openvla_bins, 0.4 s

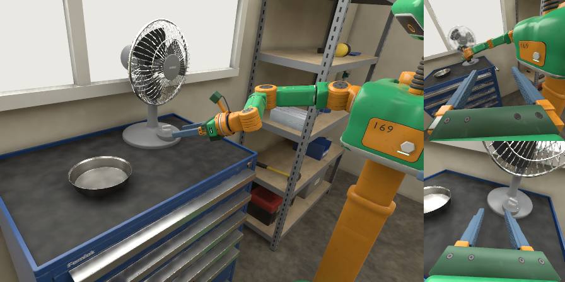R -93 -30 800, -86 12 50, 43 -37 82, 47. L 426 64 493, -49 -37 79, 86 -4 51, 80. Camera 538, 10 -89 -44

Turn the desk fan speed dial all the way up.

131 129 122 129 123 126 151 128 128 128 128 128 128 255
